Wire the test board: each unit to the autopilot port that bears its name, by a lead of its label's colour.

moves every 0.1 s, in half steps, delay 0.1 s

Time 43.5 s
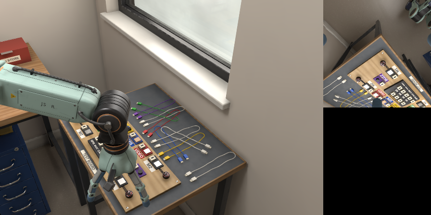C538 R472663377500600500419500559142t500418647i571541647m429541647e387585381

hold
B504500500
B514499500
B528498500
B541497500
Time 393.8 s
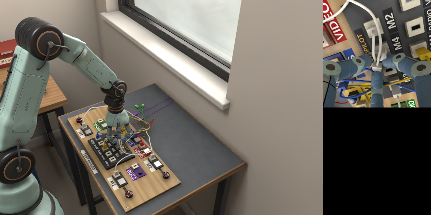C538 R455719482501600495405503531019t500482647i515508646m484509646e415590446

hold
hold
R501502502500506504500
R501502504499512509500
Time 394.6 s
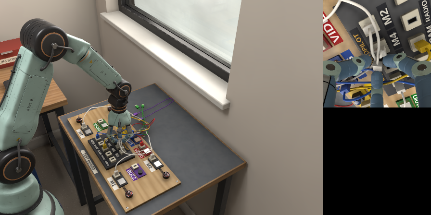C538 R455719483494600495408496540020t500482647i516509647m484509646e417591447

hold
hold
R501500502t500505500i495497500m504498500
hold
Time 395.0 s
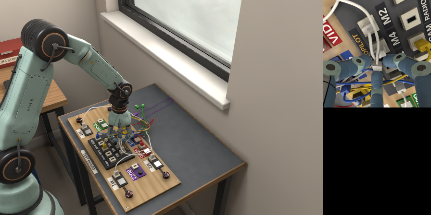C538 R455720483493600496409495541020t500482647i515509647m484509646e417592447

R501500502t500505500i495497500m504498500
Rt500500499i499499499m505497500
Rt500505498i493496497m505497498
R500500500t500510496i488493494m510494495
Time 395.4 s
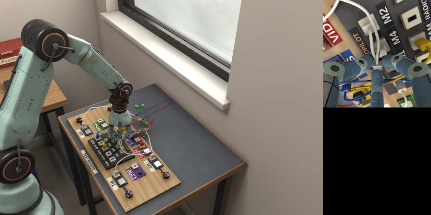C538 R455719483493600496409495540014t500485647i513508648m487507647e417592447

R500496500t500511496i486492493m511494493
R500490500t500509496i489492494m509495494
R500486500m510495494
R500486500
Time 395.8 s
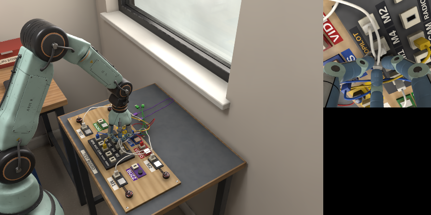C538 R455718483493600496409495540012t500487647i512509648m488506647e417591446

hold
hold
hold
R497500499497494499500
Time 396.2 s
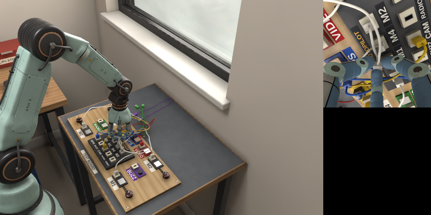C538 R455717483493600496409495540012t500487647i512509648m488506647e416591446

R495500498497486497500
R494500496495476493500
R492500496493470492500t500507497i490492494m509495495
R490502497493468492500
